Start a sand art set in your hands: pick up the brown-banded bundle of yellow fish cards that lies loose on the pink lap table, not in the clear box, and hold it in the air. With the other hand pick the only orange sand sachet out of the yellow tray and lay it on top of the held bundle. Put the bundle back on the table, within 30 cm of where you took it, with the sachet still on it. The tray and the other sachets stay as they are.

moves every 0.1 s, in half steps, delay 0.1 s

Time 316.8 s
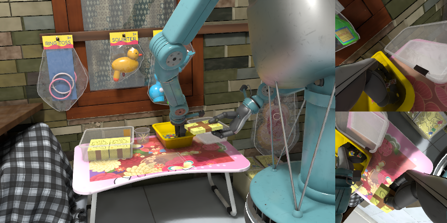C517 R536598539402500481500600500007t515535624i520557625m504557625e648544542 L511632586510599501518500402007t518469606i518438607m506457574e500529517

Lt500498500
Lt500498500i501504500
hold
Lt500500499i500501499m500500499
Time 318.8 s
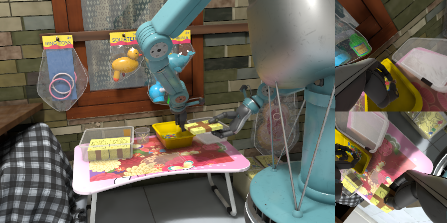C517 R536598539402500481500600500007t515535624i520557625m504557625e648544542 L511618586509600503518501402002t518466606i519443607m506455564e490521514

L512420461517492507500
L512418449521490510500
L515420441522488509500
L518434433517488507500e485472438
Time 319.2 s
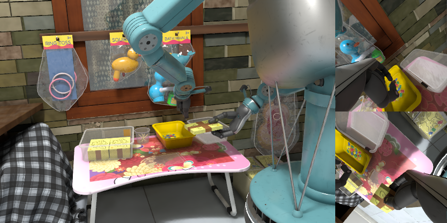C517 R536598539402500481500600500007t515535624i520557625m504557625e648544542 L513600577503599516524515404002t518466606i519443607m506455564e482514501

L520450425510490506500e487472453
L523472417497490504500
L524488410487492500500
L524498405480492496500
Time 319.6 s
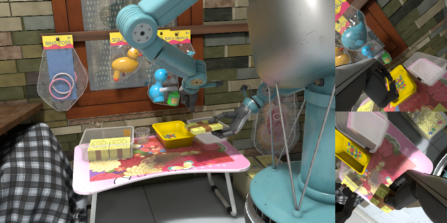C517 R536598539402500481500600500007t515535624i520557625m504557625e648543542 L518591561498598519531519407002t518466606i519443607m506455564e479508489

L524502405479492497500
L523504412479492499500
L520502425481494498500
L513502446487496497500e496492493
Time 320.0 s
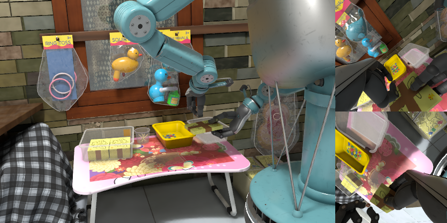C517 R536598539402500481500600500007t515535624i520557625m504557625e648543542 L522591541499600505536505407002t518466606i519443607m506455564e479505483

L508502467493496499500
L504500487
L502500495497500499500
hold
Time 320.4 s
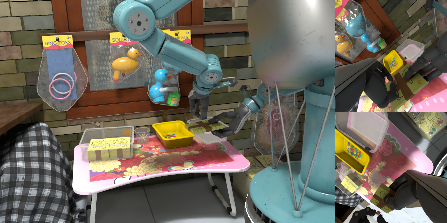C517 R536598539402500481500600500007t515535624i520557625m504557625e648544542 L524591534500600500538500408002t518466606i519443607m506455564e479504482

hold
hold
L500504500
L500510500
L502516499
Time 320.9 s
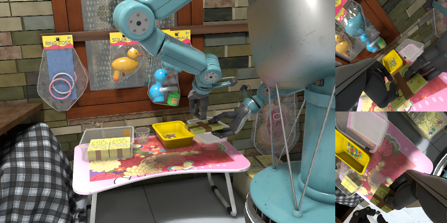C517 R536598539402500481500600500007t515535624i520557625m504557625e648544542 L524592534500600499538499407002t518466606i519443607m506455564e479504482

L504520500
L504520500
Rt502518493m501495498 L502518499
L500512500
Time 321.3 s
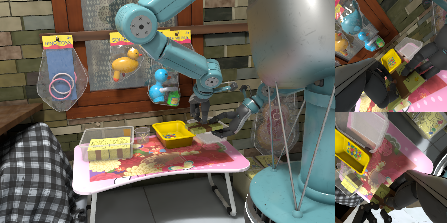C517 R536598539402500481500600500007t515535624i520557625m504557625e648544542 L525596534500600499538499407002t518466606i519443607m506455564e480507482

L500506500t500498499i500503499
Lt500499500i500501500
Lt500501500i500499500
Lt500502500i500498500
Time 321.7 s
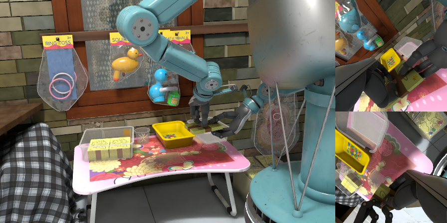C517 R536598539402500481500600500007t515535624i520557625m504558625e648544542 L525597534500600499538499407002t518466606i518443608m506455564e481508482

Lt500503500i500497500
Lt500506500i499493500m500501503
Lt500505501i499493500m500500506
Lt500503500m500501507
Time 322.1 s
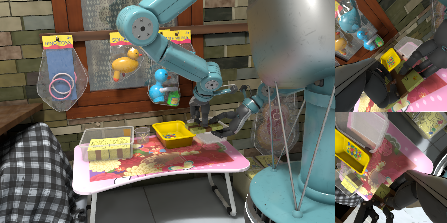C517 R536598539402500481500600500007t515535624i520557625m504558625e648544542 L525597534500600499538499407007t518469606i518439608m506456565e481508482

Lm500500506
Lm500500504
Lm500500503
L500494500
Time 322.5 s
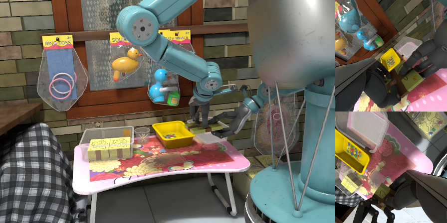C517 R536598539402500481500600500007t515535624i520557625m504558625e648544542 L525597534500600499538499407012t518472606i518434608m506456572e481508482

L500484500
L500474500
L500470500
L500474500
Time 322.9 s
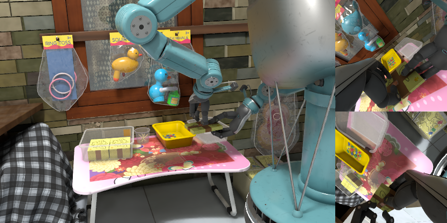C517 R536598539402500481500600500007t515535624i520557625m504558625e648544542 L525594534500600499538499407012t518472606i518434608m506456574e480506482

L500480500
L500490500
L500496500
hold
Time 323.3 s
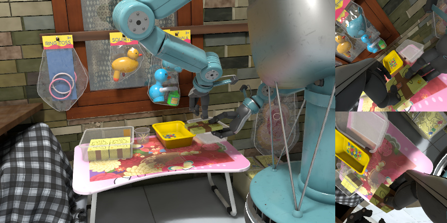C517 R536598539402500481500600500007t515535624i520557625m504558625e648544542 L525590534500600499538499407012t518472606i518434608m506456574e478504481

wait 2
Lt500502504i499496506m500500504
Lt500513514i499484515m499497521
Lt500525518i501470517m498475543
Lt499533513i503467509m498452544
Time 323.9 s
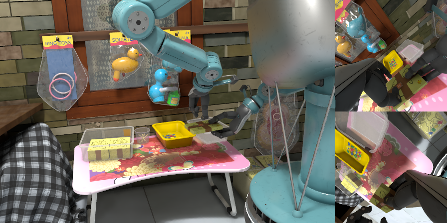C517 R536598539402500481500600500007t515535624i520557625m504558625e648544542 L524590534500600499538499407024t518479615i516423619m506456587e478503481

Lt500527504i505478501m499442528
Lt498515499m500459509
Lt498507498i502497499m500479501
hold
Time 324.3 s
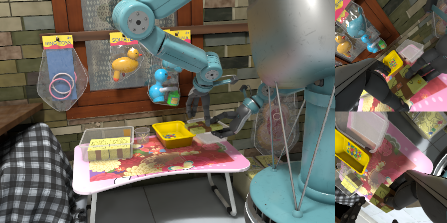C517 R536598539402500481500600500007t515535624i520557625m504558625e648544542 L524590534500600499538499407096t517510624i521395624m504398625e478503481

Rt503517494i500486494m500494498 Li500499500
hold
hold
hold
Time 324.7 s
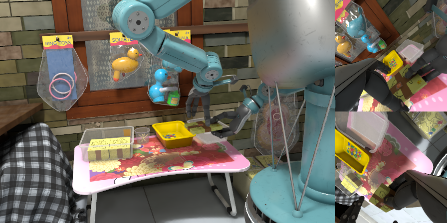C517 R536598539402500481500600500007t515535624i522556625m504558626e648544542 L525590534500600499538499407096t516512623i521394624m504394625e478503481

hold
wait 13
L500504500t500493502i500506502m500502500
L501508502t500490502i500509502m500508500
L503512501t500491501i500508501m500510500
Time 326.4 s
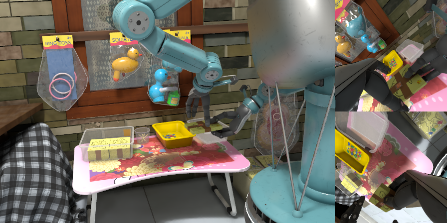C517 R536598539402500481500600500007t515535624i522556625m504558626e648544542 L524590534500600499538499407096t515509624i521397625m504395625e478504481

L503516501m500505500
L503520501t499500500m500499500
L503520501t500493501i500503501m500502500
L502516499t500499500i500501500
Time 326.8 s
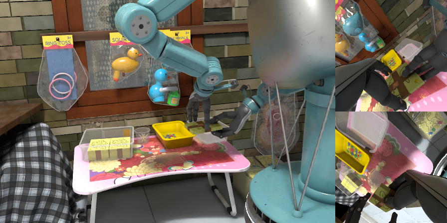C517 R536598539402500481500600500007t515535624i522556625m504558626e648544542 L525594534500600499538499407086t515503625i521403626m504401625e480506481

L502510499t500495500i500503500m500502500
Lt500489500i500507500m500503500
Rt504518494i498487495m500494497 Lt500503500i500499500m500501500
Lt500503500m500502500
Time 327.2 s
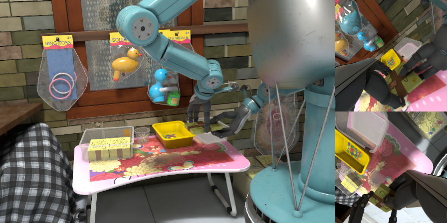C517 R536598539402500481500600500007t515535624i522556625m504558626e648544542 L525596534500600500538499407075t515496625i521407626m504405625e481508481

Lm500505500
Lt500503500i500498500
Lm500505500
Lm500500499
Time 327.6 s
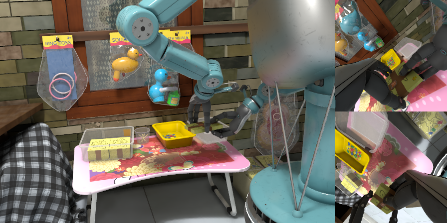C517 R536598539402500481500600500007t516535624i520557625m504557625e648544542 L525596534500600499538499407080t515501625i521404626m504409625e481507481

Lt500490501i500506501m500503500
Lt501478500i500513501m500506499
Lt501471499i499518501m500509500
Lm500510499
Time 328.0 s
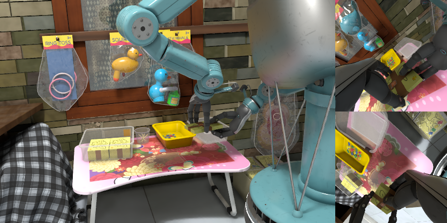C517 R536598539402500481500600500007t516535624i520557625m504557625e648544542 L525596534500600499538499407072t515496625i521409627m504409625e481507481

Rt502518493 Lt501475498i500514500m500512499
hold
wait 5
Rt501518494i500486494m500495498
hold
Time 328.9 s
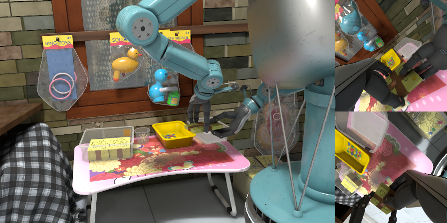C517 R536598539402500481500600500007t516535624i520557625m504557625e648544542 L525596534500600499538499407071t515496625i521410626m504410625e481507481

hold
Rt501509497i500493497m500498499
Rt500501500i499500500m501500500
Rt500499500i499501500m500501500
Rt500499500i499502500m500502500
Rt500499500i500502500m500503500
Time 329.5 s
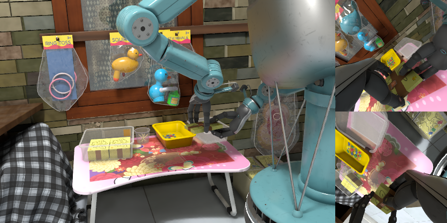C517 R536598539402500481500600500011t516533624i520558626m504558625e648544542 L525596534500600499538499407071t515496625i521410626m504410625e481507481

Rt500498500i500503500m500503500
Rt500493500i501507500m500507500
Rt500494500 L500500500
Rt500497500
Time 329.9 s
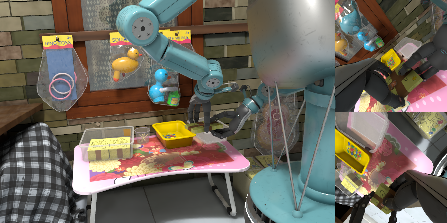C517 R536598539402500481500600500020t516529624i520563625m504563625e648544542 L525596534500600499538499407071t515496625i521410626m504410625e481508481

Rm500502500
R503500501t500497500i500504500m500505500 L497500499
R511500504t500491500i500510500m500510500 L493500499500498500500
R527500504t500487500i500513500m500513500 L483500497500492500500
R544498507 L473500496500484500500
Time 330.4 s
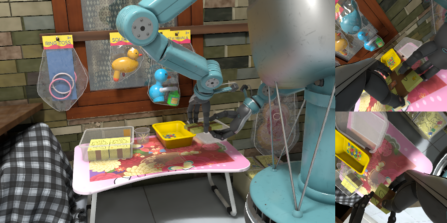C517 R537598539402500481500600500031t515524624i521570625m504570625e649544542 L525596534500600499538499408071t515496625i521410626m504410625e480507481

R560494512t500499500i501500500m500501500e563500513 L461502493500476500500
R574488514t500497500i500503500m500503500e578496517 L449508492500470500500e493488504
R579484514t500492500i500508500m500508500e581492515 L439514490500462500500
R574482514t500485500i500515500m500514500e578488512 L432518489500456500500
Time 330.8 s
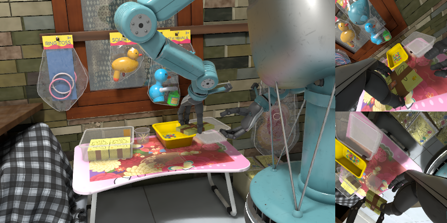C517 R549597542402501481501600500046t515516624i521577626m504578625e662544544 L517597533501600499553499415071t515496625i521410626m504410625e479505481

R560484512t500485500i500514500m500514500e562488511 L428522487500450500500
R541488506 L426528486498448501500
R521492503 L426530486498448501500
L427530488500446500500
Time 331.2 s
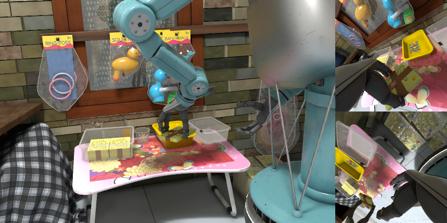C517 R562593544402501481501600500078t515500625i521594626m504593625e675542546 L502602530501600499579499439071t515496625i521410626m504410625e479504481

L427532488500446500500
L426532486500446500500
L424532487500448500500
L427532488497448499500t502474498i499514500
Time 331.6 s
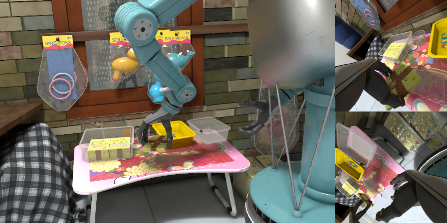C517 R563593544402500481500600500081t515499624i521594626m504595625e676541546 L486609527502600500597498475071t515496625i521410626m504410625e480507482

L427532488497446499500e505516520
L427530488500446500500e506518521
L427530488500450500500e509522522
L433532487498452501500e512526523
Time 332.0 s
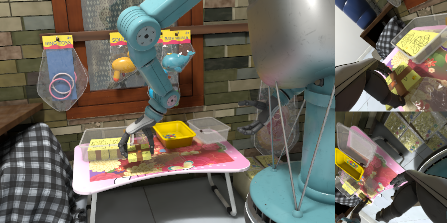C517 R563593544402500481500600500081t515499625i521594626m504595625e676541546 L470616525503600500599497514071t516496625i521409626m504410625e481510485

L441530489498458501500
L452530493500466500500
L463526494500474500500
L476524496500484500500
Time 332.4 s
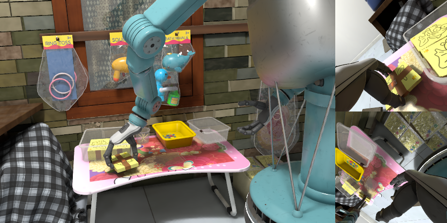C517 R562593544402500481500600500081t515499625i521594626m504595625e676542546 L457623522503600500590497544071t516496625i521409626m504410625e484516490

L487520497498492501500
L496516500
L500512500
L500508500501500502500t500475498
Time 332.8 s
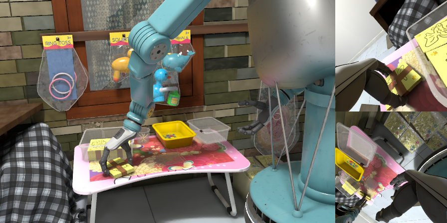C517 R563593544402500481500600500081t515499625i521594626m504595625e676542546 L453627522503600500586497552071t516496625i521409626m504410625e488520494

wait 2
Lt500480500i500510501m501508500
Lt500493500i500503500m500503500
Lt500501500i500499500m500499500
Lt500501500i500499500m500499500
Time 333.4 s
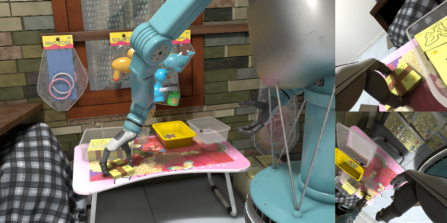C517 R563593544402500481500600500081t515499625i521594626m504595625e676542546 L453628522502600500585498552072t515497625i520409626m504410625e488521495

Lt500501500i500498500m500498500
Lt500501500i500498500m500498500
Lm500498500
Li500498500
